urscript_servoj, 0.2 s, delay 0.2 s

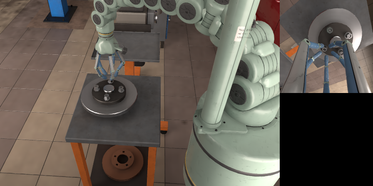R joints -34 24 -13 9 8 24 -40, 396 469 135, 0 0 -100, -11 99 0, 35, tips 0 -24 192, 22 -7 192, 14 19 192, -14 19 191, -23 -7 191. Torso joints 279. Camera -503 277 870, 73 4 -68, 7 -100 0
servoj([-0.5892, 0.4276, -0.2294, 0.1500, 0.1349, 0.4118, -0.6965])
rq_move(206)
set_thumb([0.000, -0.024, 0.192])
set_index([0.022, -0.007, 0.192])
set_middle([0.014, 0.019, 0.192])
set_ring([-0.014, 0.019, 0.191])
set_little([-0.023, -0.007, 0.191])
set_torso([0.279])

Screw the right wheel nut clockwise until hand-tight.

servoj([-0.4252, 0.4644, -0.3265, 0.1002, 0.1135, 0.4377, -1.4963])
